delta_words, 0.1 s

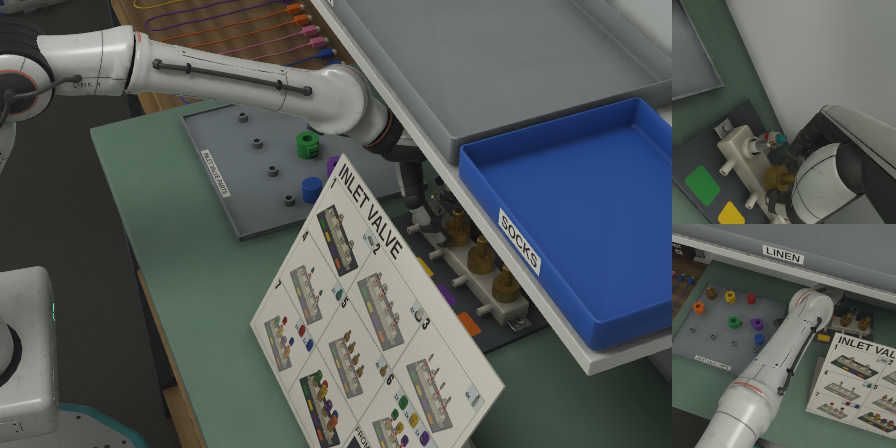R 148 1067 1155, 29 89 -36, 81 -2 59, 16, tips 21 40 176, 22 92 178, 10 62 92, -14 58 81, -31 59 74. Base. Camera 1130, -2 68 74, 100 3 0

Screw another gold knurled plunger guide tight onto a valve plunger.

R right 1 cw 10 close 15t502515496i503482495m500502498r500501499l500500499 B500500500
